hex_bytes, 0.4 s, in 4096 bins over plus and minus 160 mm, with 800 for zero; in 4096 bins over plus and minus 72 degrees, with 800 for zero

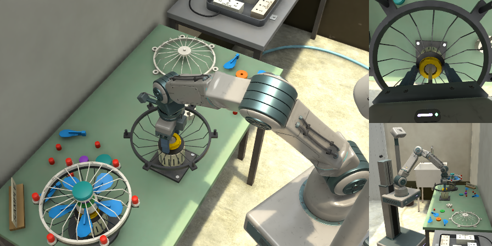R -44 1080 825, 0 100 0, 37 1 93, 68. Base. Camera 1199, 0 77 64, 100 0 0

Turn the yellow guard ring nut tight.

8007FC7FE7FB8042D3614800800800
